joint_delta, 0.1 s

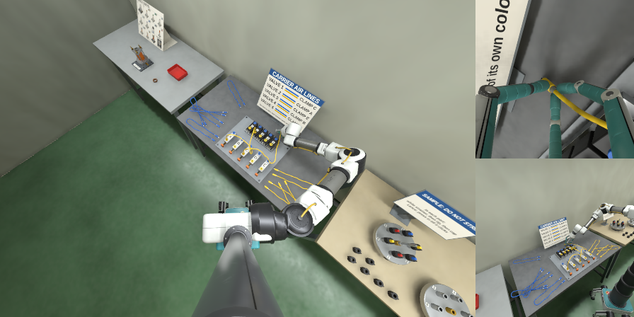R joints 82 56 -121 95 49 -37 -68, 667 -369 28, 45 0 -89, -62 72 -32, 8, tips 0 -15 201, 6 6 200, -6 5 200. Torso joints 503. Base. Head -2 69. Camera 32 -13 1142, 36 -1 -93, -4 -100 -1

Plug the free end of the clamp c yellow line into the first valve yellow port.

R500500500500500500500492t500510497i497494498m502496499
